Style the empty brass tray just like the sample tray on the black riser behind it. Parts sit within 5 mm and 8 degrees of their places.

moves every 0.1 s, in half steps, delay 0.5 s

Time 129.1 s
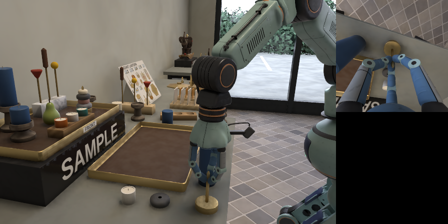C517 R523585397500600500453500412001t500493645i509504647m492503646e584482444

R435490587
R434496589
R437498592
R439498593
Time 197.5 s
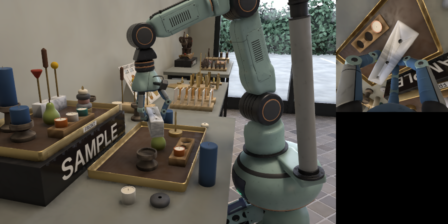C517 R484567460510599501401510487030t500465647i509514642m492515641e556478487

R473516600502516501500
R481516601502516501500
R490514603502516501500
R498514604502514501500
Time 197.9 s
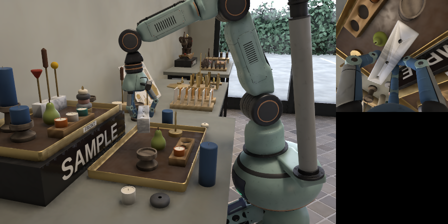C517 R474572480511599501401511497030t500465647i509514642m492514641e550481488

R503516606502514501500
R508516604502514501500
R512514602501514498500
R513512600501512498500t500533485i500478494m501477493
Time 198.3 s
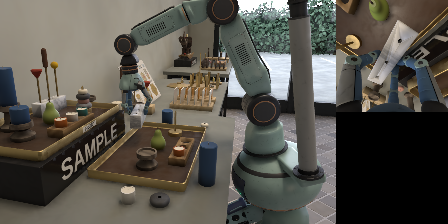C517 R469576502511599499401511509030t500465647i509514642m492514641e544483492

R511512593502510501500
R510510572502508501500
R506504551
R504500526
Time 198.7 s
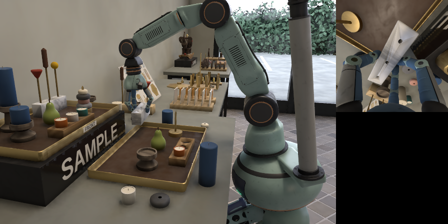C517 R469580525510599499402510520030t500465647i509514642m492514641e540485498

hold
hold
hold
hold
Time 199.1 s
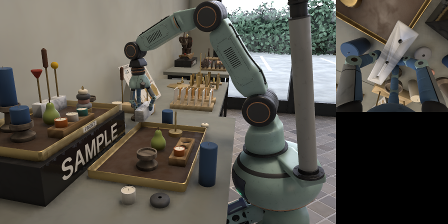C517 R472584543510600498404510527030t500465647i509514642m492514642e537488505

hold
hold
R500492480
R501488459
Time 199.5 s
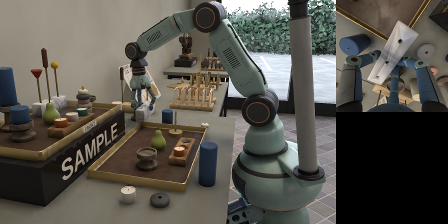C517 R472584545510600498404510527030t500465647i509514642m492514642e536489507

R503486434499502502500
R504486421498502504500
R507490411498500504500
R505498410498500504500
R503518418
R502538435497502501500
